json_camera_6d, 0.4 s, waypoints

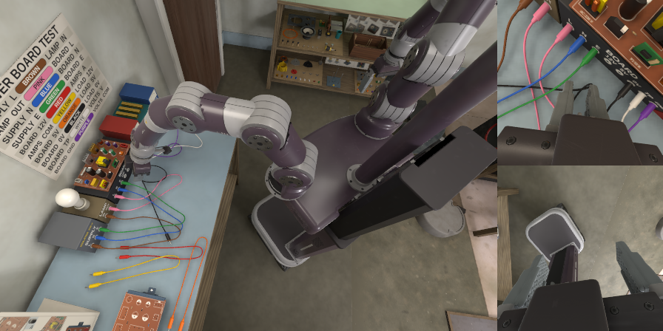R 491 -310 892, -3 44 90, 97 -20 13, 94. L -412 36 843, -45 53 72, -37 -84 40, 20. Base. Camera 872, 4 -44 -90
{"right": {"position": [0.491, -0.310, 0.892], "rotation": [-0.235, -0.876, 0.422, 0.971, -0.198, 0.131], "gripper": 0.094}, "left": {"position": [-0.412, 0.036, 0.843], "rotation": [-0.815, 0.082, -0.574, -0.366, -0.841, 0.398], "gripper": 0.020}, "base": [0.000, 0.000, 0.000]}

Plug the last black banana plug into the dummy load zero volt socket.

{"right": {"position": [0.491, -0.310, 0.892], "rotation": [-0.235, -0.876, 0.421, 0.971, -0.197, 0.132], "gripper": 0.094}, "left": {"position": [-0.387, 0.081, 0.823], "rotation": [-0.596, 0.355, -0.721, -0.721, -0.632, 0.285], "gripper": 0.020}, "base": [0.000, 0.000, 0.000]}
